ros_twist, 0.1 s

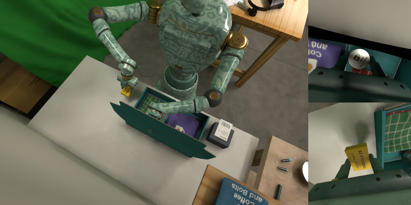R 489 -198 904, 20 -1 -98, 0 100 -1, 54. L 607 41 819, 20 3 -98, 1 -100 -3, 59. Base. Camera 856 164 1864, -35 -17 -92, -48 88 2

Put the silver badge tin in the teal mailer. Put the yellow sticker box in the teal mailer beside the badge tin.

right_twist: {linear: {x: 0.000, y: 0.000, z: 0.000}, angular: {x: 0.00, y: 0.00, z: 0.00}}
right_gripper: {position: 0.052}
left_twist: {linear: {x: 0.003, y: 0.000, z: -0.021}, angular: {x: 0.00, y: 0.00, z: 0.00}}
left_gripper: {position: 0.057}
cmd_vel: {linear: {x: 0.000, y: 0.000}, angular: {z: 0.00}}
